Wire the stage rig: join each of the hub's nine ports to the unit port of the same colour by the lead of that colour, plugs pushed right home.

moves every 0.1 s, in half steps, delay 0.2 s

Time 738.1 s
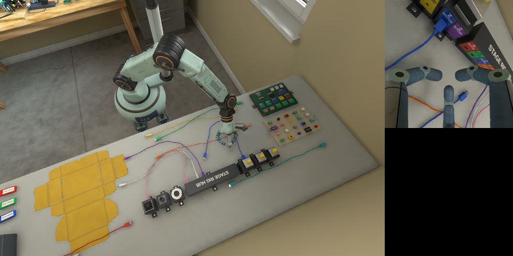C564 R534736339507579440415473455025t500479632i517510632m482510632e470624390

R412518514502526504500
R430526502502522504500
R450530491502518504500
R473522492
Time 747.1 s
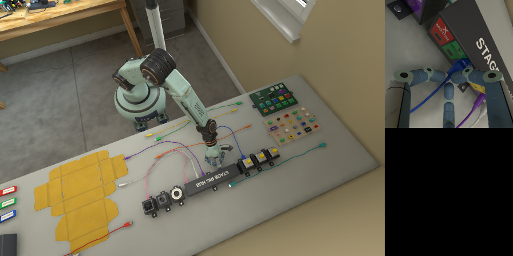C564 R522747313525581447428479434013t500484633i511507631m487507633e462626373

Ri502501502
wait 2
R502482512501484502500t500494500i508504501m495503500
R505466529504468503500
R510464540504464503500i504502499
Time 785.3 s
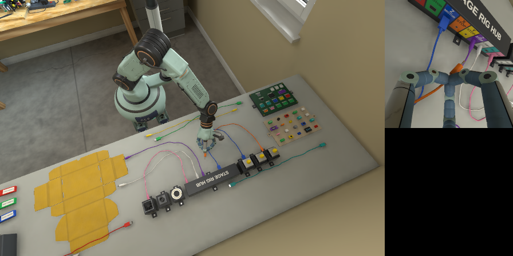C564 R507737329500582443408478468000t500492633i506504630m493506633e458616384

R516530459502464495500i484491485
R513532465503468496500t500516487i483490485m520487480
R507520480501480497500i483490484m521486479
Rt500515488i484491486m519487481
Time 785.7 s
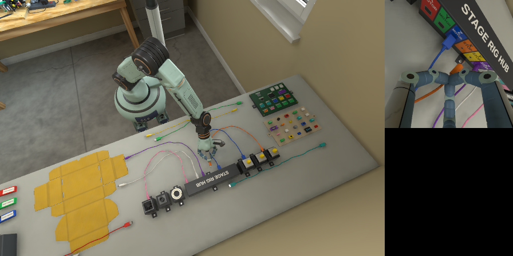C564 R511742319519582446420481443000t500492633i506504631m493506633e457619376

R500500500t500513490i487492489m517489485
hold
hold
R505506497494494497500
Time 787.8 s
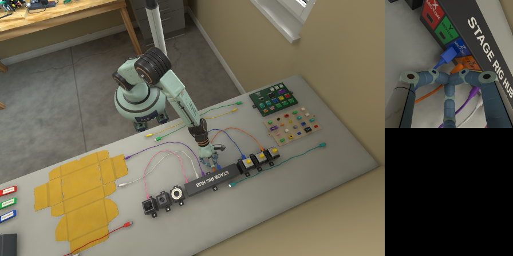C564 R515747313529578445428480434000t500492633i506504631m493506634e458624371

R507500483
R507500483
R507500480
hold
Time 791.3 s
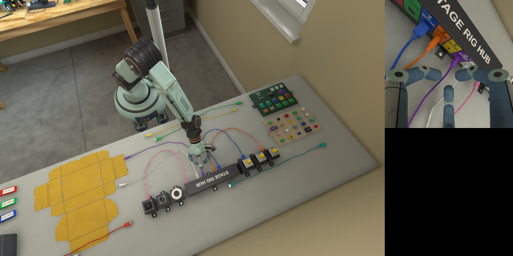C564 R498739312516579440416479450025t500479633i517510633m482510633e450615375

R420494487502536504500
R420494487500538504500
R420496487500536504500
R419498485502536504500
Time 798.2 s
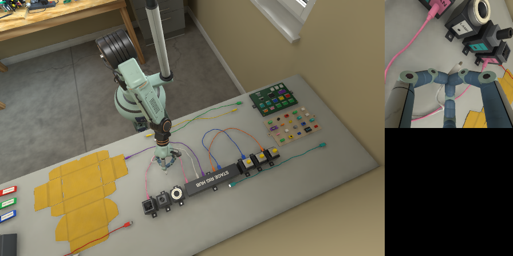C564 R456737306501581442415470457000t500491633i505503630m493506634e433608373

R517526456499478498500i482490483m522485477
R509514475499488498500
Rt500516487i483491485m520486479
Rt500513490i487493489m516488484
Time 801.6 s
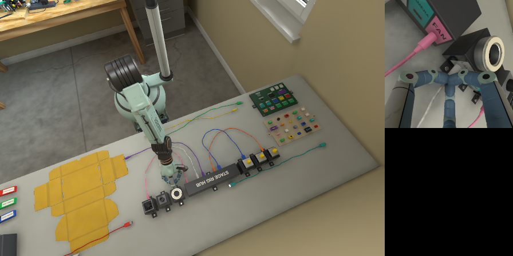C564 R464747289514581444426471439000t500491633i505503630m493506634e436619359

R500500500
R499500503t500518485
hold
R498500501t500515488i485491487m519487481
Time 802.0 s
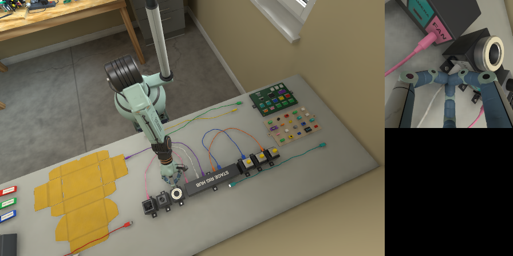C564 R464747289514581443426470440000t500491633i505503630m493506634e436619360

Rt500513490i487492489m517488483
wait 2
Rt500515488i485491487m519486481
Rt500513489i487493488m517488483
Rt500506494i494497495m508493490
Rt500497498i504502501m498499497
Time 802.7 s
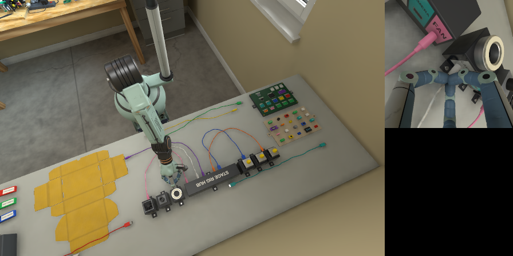C564 R464747289514581443426470440000t500491633i505503631m493506634e435618360

R500500500t500494499i507504502m494501498
Ri508505503m493501499
Ri505503502m495501501
Ri503502502m498501501
hold
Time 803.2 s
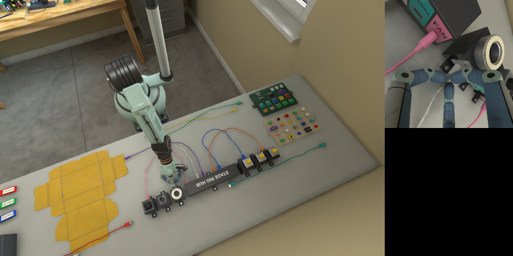C564 R464747290514581443426470440011t500486632i511506632m488507632e435618360

Ri500501500
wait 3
R488480516500506500500t500494500i505503500m495503500
R474462532500512500500
R465462540500522500500i504502500
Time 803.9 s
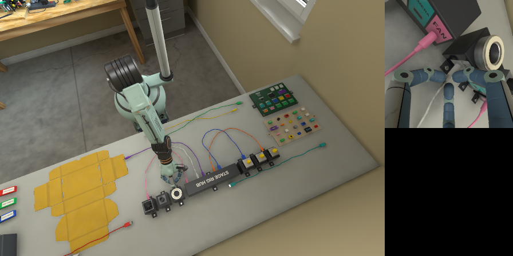C564 R464747289514581443426470440014t500485632i513508633m487508633e435619360

R460472543501532502500
R458482544501536502500
R455486543500536500500
R452488542500538500500
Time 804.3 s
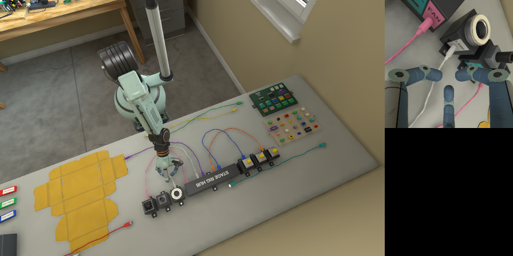C564 R457739297505581441417470452025t500479632i517510633m482510633e433611368

R452490542501538502500
R452494542501536502500
R452496542501536502500
R451498540500536500500
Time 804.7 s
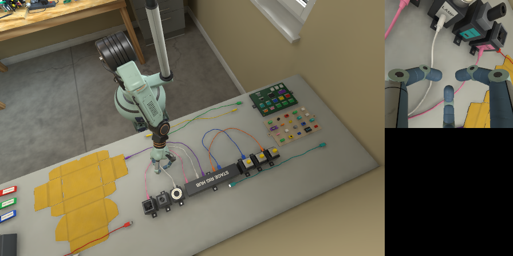C564 R446736307489581442407471477025t500479632i518510633m482510633e431607374

R450500541500538500500
R450500539499538503500
R452500538499536503500
R450502539500536500500
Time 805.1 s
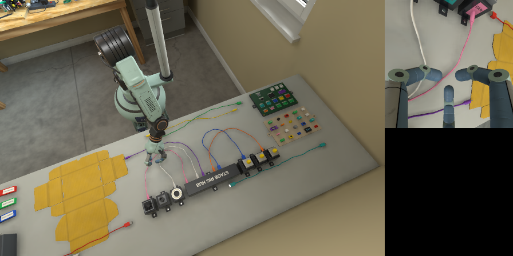C564 R435736316474581448404471503025t500479632i518510633m482510633e430605377

R448504538500536500500
R447508536501538502500
R449510535501536502500
R448512533500536500500
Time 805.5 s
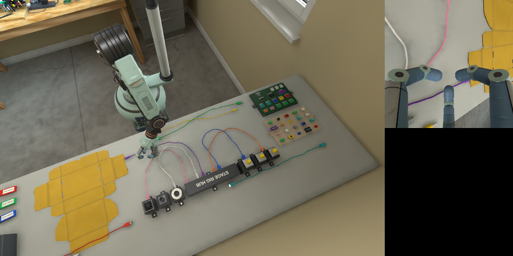C564 R423736325461581456409471529025t500479632i518510633m482510633e429604378

R448514531500536500500
R450520525500536500500
R456524515500532500500
R474518507501518502500
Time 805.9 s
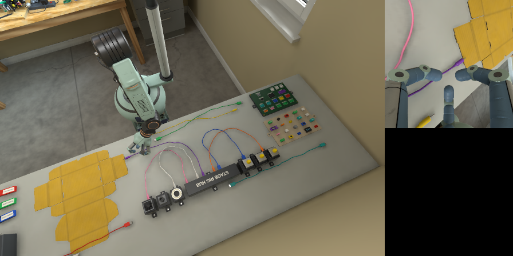C564 R412739333450581469420471552025t500479632i518510633m482510633e428606375

R492506502501506502500
hold
hold
R484516488500504500500
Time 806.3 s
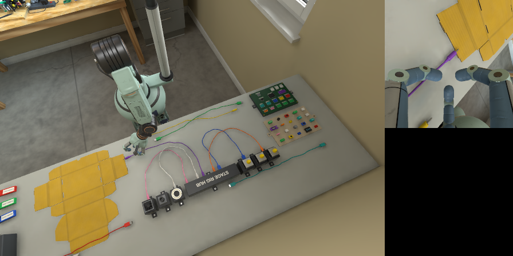C564 R405742335446581477429470564025t500479632i518510633m482510633e428608370

R470532475500508500500
R469538473499508498500
R474536482499508498500
R483532489500506500500
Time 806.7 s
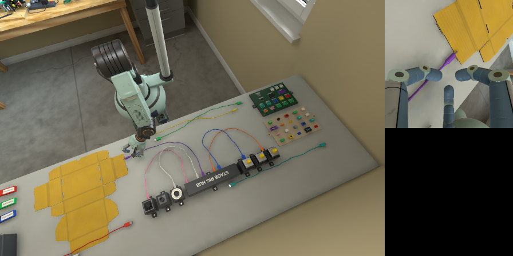C564 R402746333445581479431470566025t500479632i518510633m482510633e428611366

R490526494
R495516496
hold
hold
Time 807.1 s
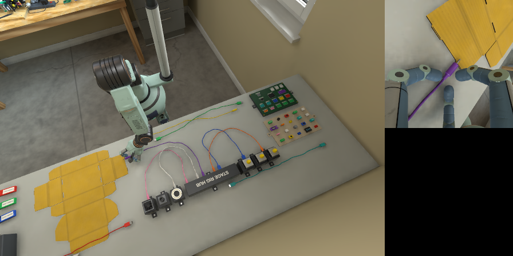C564 R398753330444581482434470569025t500479632i518510633m482510633e427617358

R500504500t500505501i495497500m504497500
R499506498
R497508499m504497500
Rt500504501i495497500m504497500
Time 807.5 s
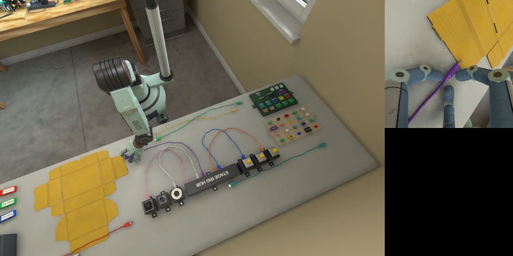C564 R398753329445581481434471569023t500481632i517510633m483510633e427617358

R496508502i495497500m504497500
Rt500504500m504497500
Rt500505500i499500499m504497500
Ri499500500m504497500
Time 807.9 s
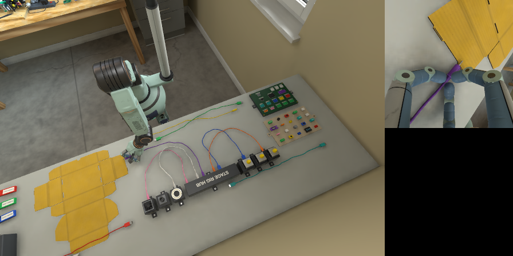C564 R398754329445581481434471569010t500487633i511506633m489507633e427617357

Rt500499500m504497500
Rt500503497i494497497m505496496
R498502501t500504497
R499484503i494497497
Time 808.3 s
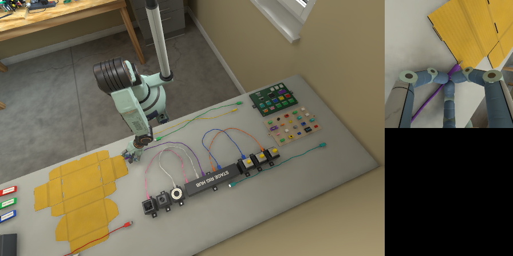C564 R398754329445581481434471569006t500490633i512507633m492506633e427618357

R500460504t500505497i495497497m505496495
R511440508500492500500t500505497i497498498m506495495
R526430511500484500500i496498498
R549430514499478498500t500506496i496498498m507494494
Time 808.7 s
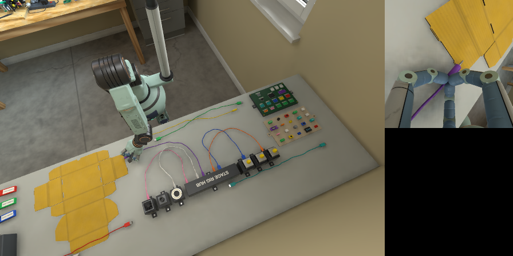C564 R398750330445581481434471569002t500490632i507504630m493506633e426614361

R569436517499476498500t500507496i495497497m508494493
R583446518498476501500m509493493
R588454520500476500500t500508495i494497496m510493492
R591462521499476498500i493496495m511492491
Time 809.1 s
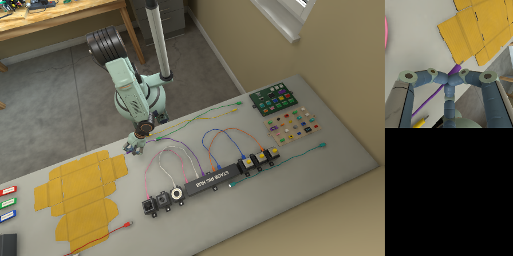C564 R408735332449581472424472558001t500491633i506503630m493506633e425603378

R593468524499476498500t500509494
R596476529499476498500i492495494m512491489
R597480531499476498500t500510493i491495494m513491489
R597484531501474497500i491495493m513490488
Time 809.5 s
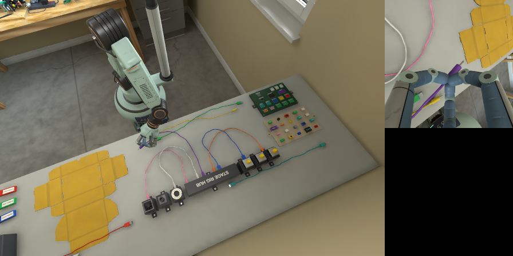C564 R428726337455581462414473544001t500491633i506503630m493506633e426599389

R596486534501474497500t500511492i490494492m514490487
R597490536500476496500
R597492536500476496500t500512491i489493491m515489486
R597494536499474498500t500513490i488493490m516489485
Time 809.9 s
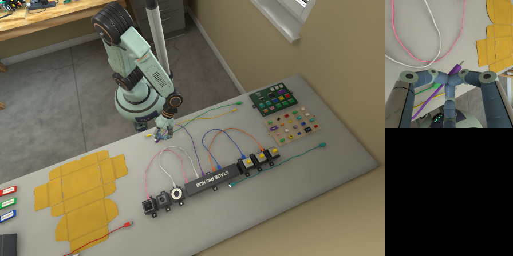C564 R449722344464581454407474526001t500491633i506503630m493506633e429598395

R597496536499474498500
R599498535501476497500t500514490i487492489m517488484
R597498531501476497500t500514489i486492488m518487483
R600502528501474497500m519487482
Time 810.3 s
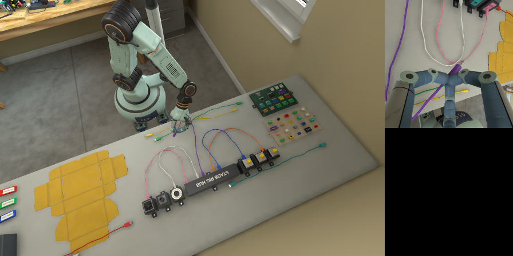C564 R471720353475581448403476509000t500492633i506503630m493507633e436599398

R599506523501474497500t500515488i485491487m519486481
R601510518500474496500t500516487i484491486m520486480
R601514513500474496500i484490485m520486479
R600520504501476497500t500517486i483490484m521485478
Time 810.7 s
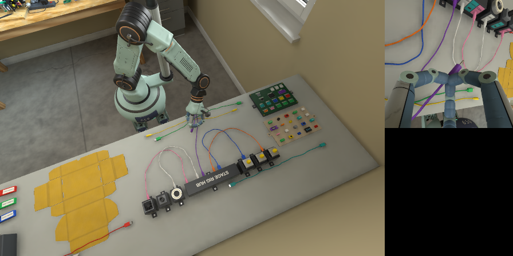C564 R493720359486582444403477490000t500492633i506503630m493507634e446603400

R597528495501476497500
R593536483501474497500i482490483m522485477
R589540472501474497500
R583544457502474495500
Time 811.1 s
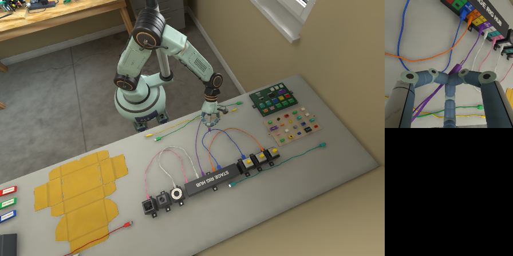C564 R515725360498582443406478473000t500492633i506503630m493507634e457610400

R575546445502474495500
R562544434501474497500
R549542427501474497500
R538538427500478496500
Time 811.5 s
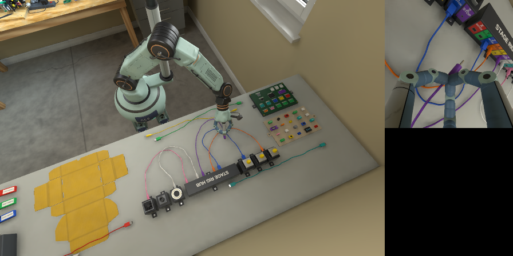C564 R534734352510582444413481455000t500492633i506503630m493507634e468619395

R528532430501480497500
R522526440501484497500
R517522452501488497500
R510512472499492498500t500516487i484490485m520486479
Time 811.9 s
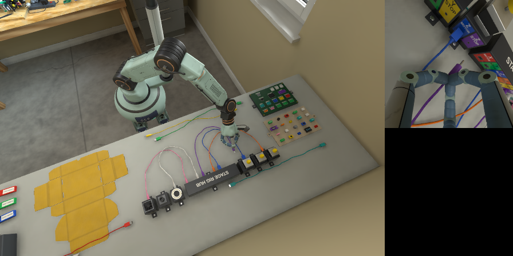C564 R544742337520583447421482441000t500492633i506503630m493507634e472628386

R501504490t500515488i485491487m518487481
Rt500513490i487493490m516488484
hold
hold
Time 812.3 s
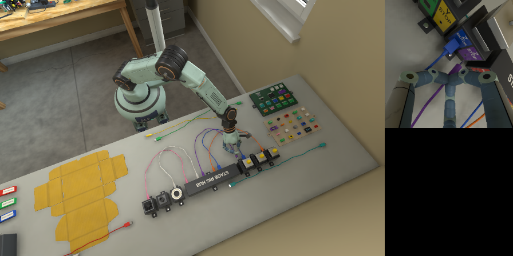C564 R546745330524582449425482436000t500492633i506503630m493507634e473631382

R505506493499500498500
R509512488496500497500
R508510489
R504504491
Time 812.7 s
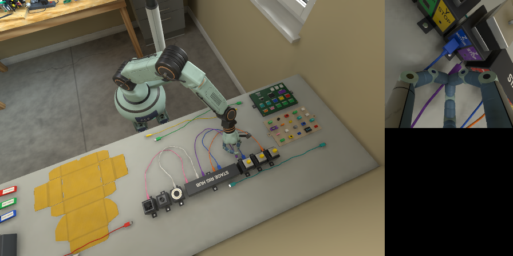C564 R546745330525582448425482436000t500492633i506503630m493507634e473632382

R504500491
R504500491
R504500491
R504498491
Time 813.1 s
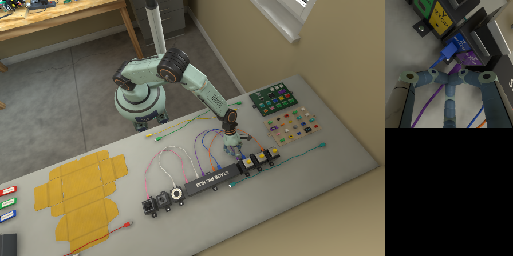C564 R548747327525581447425482437000t500492633i506503630m493507634e475634381

Rt500514489i486492488m518487483
Rt500516487i484491486m519486480
Rt500517486i483490484m521485478
Rt500518485i482490482m522485476
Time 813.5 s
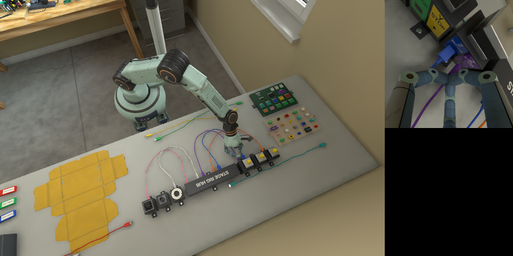C564 R548746326525581447425482437000t500492633i505503630m493507634e475634381

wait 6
R502502492
R505502488
R506500485
R507500483
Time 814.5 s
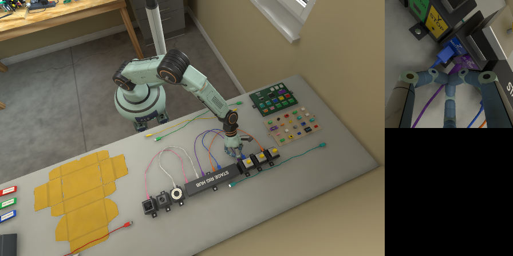C564 R548747326525581447425482437000t500492633i505503630m493507634e475635380

R507500480i482489483
R509502479
R507502480
hold
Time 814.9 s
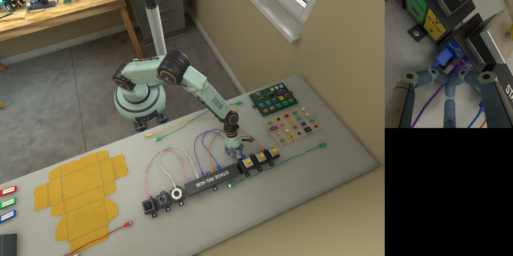C564 R549746324525581447425482437000t500492633i505503630m493507634e475636379

hold
hold
R502502492
R500502496
R497502499
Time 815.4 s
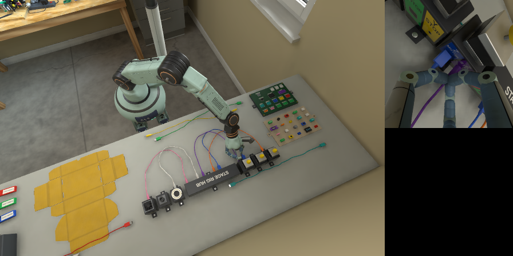C564 R549746324525581447425482436000t500491633i505503630m493506634e475636379

R496502502
hold
hold
hold
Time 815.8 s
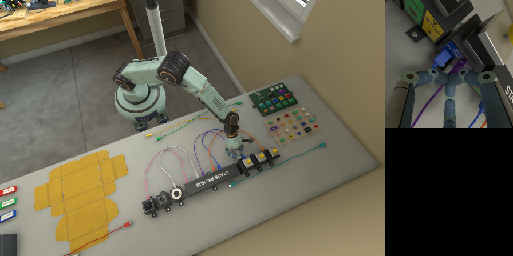C564 R549747324525581447425482437000t500492633i505503630m493507634e475635380

Rt500513490i488493489m516488483
Rt500502496i498499498m504495493
R500500500t500495499i506504502m495500498
R500500500t500494499i508505502m494501498
Rt500494500i508505503m494501500
Rt500494501i506503502
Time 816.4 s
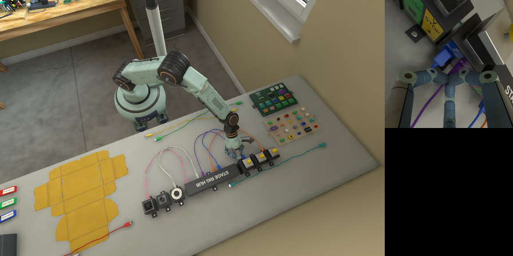C564 R549747324525581447425482437004t500490632i507504630m491506632e475635380

Ri502501501m499500500
Rt500496502
hold
hold
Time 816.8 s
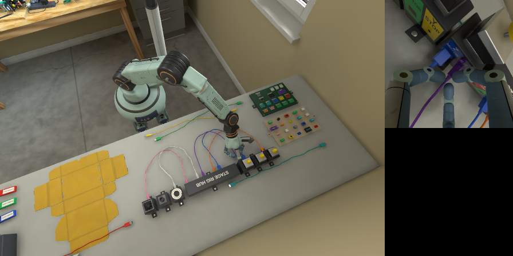C564 R549746324525581447425482437014t500485632i513508632m487507632e475635380

Ri501500501m500500501
hold
Rt500498502
hold
R500498504t500492502i506503501m495503500
R498482522501494502500t500491501i507504501
R494466542499488503500t500491501i505503500
R491464558498478501500t500498499i501501499
R493472566499468503500t500503499
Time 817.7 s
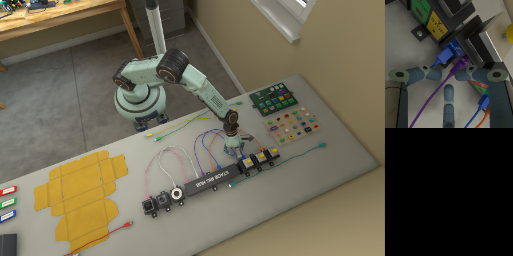C564 R549744327526581448427482434026t500477634i518510633m483510633e474634381

R494480567499464503500
R494486567499464503500
R495490569499464503500
R496492571499464503500
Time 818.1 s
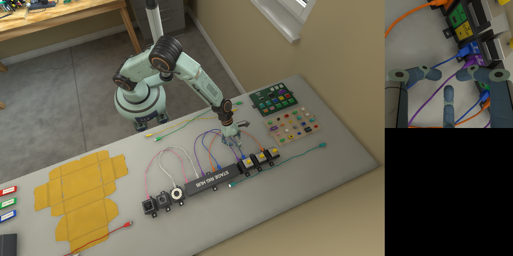C564 R547738342537581454444480419026t500479633i518511632m482510633e469624386

R497492570499464503500
R497494570499464503500
R497498570499462503500
R499498569498462501500
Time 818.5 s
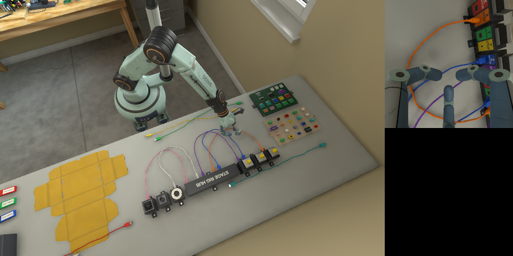C564 R547736357546581464469478408026t500479633i518511632m482510633e464618390

R499498569498464501500
R499500569498464501500
R500500571498464501500
R502502570498464501500
